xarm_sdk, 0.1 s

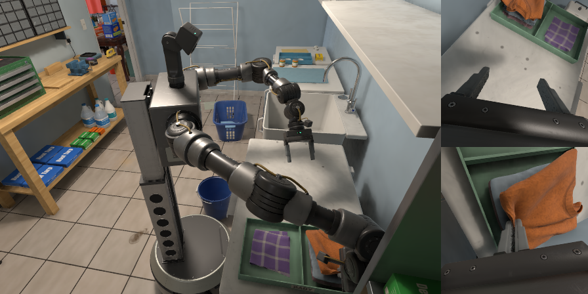R 523 -614 920, 12 40 -91, 23 88 42, 4. L 536 -173 1019, 1 -67 -74, -100 -2 0, 90. Base. Camera 148 -1001 1713, 5 81 -58, 99 -9 -4
right.set_servo_cartesian([522.9, -614.1, 919.9, 155.2, 0.7, 164.8])
right.set_gripper_position(31)
left.set_servo_cartesian([536.0, -172.9, 1018.6, 179.9, -42.1, -88.8])
left.set_gripper_position(692)
base.move(0.0, 0.0, 0.0)

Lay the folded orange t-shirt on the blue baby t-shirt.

right.set_servo_cartesian([523.9, -616.1, 920.5, 155.4, 0.8, 164.9])
right.set_gripper_position(150)
left.set_servo_cartesian([535.8, -172.7, 1018.6, 179.9, -42.1, -88.8])
